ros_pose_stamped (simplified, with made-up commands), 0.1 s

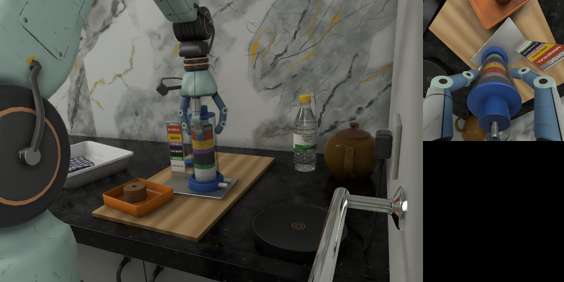R 522 -102 165, -1 -1 -100, 100 -1 -1, 62, tips 0 -38 146, 35 20 146, -34 20 146. Base. Camera -265 -252 369, 95 16 -28, 14 -99 -7
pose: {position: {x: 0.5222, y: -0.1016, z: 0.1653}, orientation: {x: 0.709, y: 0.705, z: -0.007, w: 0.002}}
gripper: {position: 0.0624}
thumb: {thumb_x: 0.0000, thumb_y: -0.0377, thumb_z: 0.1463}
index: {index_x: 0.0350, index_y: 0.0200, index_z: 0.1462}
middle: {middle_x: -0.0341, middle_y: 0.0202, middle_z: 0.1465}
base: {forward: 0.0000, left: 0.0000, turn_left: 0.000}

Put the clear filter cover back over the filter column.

pose: {position: {x: 0.5220, y: -0.1015, z: 0.1653}, orientation: {x: 0.709, y: 0.705, z: -0.007, w: 0.002}}
gripper: {position: 0.0490}
thumb: {thumb_x: 0.0000, thumb_y: -0.0384, thumb_z: 0.1463}
index: {index_x: 0.0349, index_y: 0.0194, index_z: 0.1462}
middle: {middle_x: -0.0340, middle_y: 0.0198, middle_z: 0.1464}
